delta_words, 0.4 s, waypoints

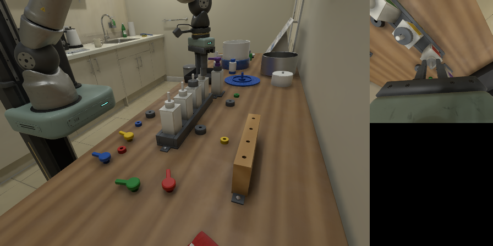R 51 192 739, 0 100 0, -47 0 88, 24. Base. Camera 330, -3 49 87, 100 7 0

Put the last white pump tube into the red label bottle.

R right 2 up 23 near 1 ccw 1 B500500500
